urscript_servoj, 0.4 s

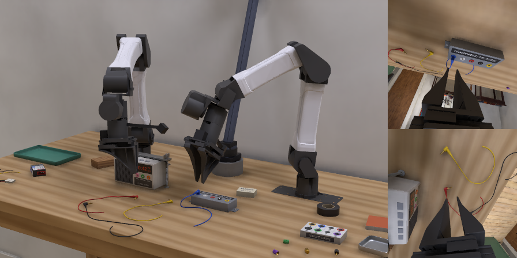R joints 26 10 102 58 87 89, 358 -94 890, 13 12 -98, 87 45 18, 21. L joints 51 -6 124 37 112 46, 284 79 872, 54 -7 -84, 1 100 -7, 17. Camera 1723 987 1438, -81 -53 -24, -54 84 0
servoj([0.4591, 0.1800, 1.7769, 1.0077, 1.5193, 1.5496]) # right
rq_move(185) # right
servoj([0.8861, -0.1038, 2.1598, 0.6495, 1.9528, 0.8091]) # left
rq_move(198) # left

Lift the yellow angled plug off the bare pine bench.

servoj([0.6396, 0.3493, 1.5913, 1.0738, 1.6445, 1.5101]) # right
servoj([0.6344, -0.1992, 2.1940, 0.5631, 1.5869, 0.6288]) # left
rq_move(185) # left
